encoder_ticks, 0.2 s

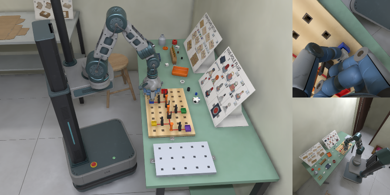R joints 92 -74 18 132 0 30 -88, 332 -253 56, 0 0 -100, 32 95 0, 10, tips 0 -12 157, -15 0 129, 0 16 159, 23 0 97. Torso joints 580. Base. Camera -128 -1264 1042, 29 69 -66, 92 -38 1
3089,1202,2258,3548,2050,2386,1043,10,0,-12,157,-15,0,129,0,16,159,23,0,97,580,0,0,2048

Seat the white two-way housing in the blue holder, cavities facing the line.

3088,1203,2267,3549,2050,2377,1043,0,0,-7,154,-17,0,127,0,7,155,23,0,99,580,0,0,2048
